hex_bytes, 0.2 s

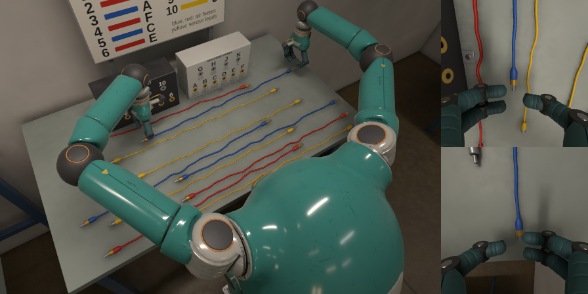R 335 792 968, 5 100 5, -52 -2 85, 21, tips 0 -19 130, 12 18 130, -12 18 130. L -236 789 594, -7 100 -3, 52 1 -86, 20, tips 0 19 130, 12 -18 130, -12 -18 130. Base. Camera 850, 2 83 56, 100 -3 0

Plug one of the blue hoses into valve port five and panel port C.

82D83B91C7F68037B7D608008008008008008008008008008637F79247C68047C9D68800800800800800800800800800800800800
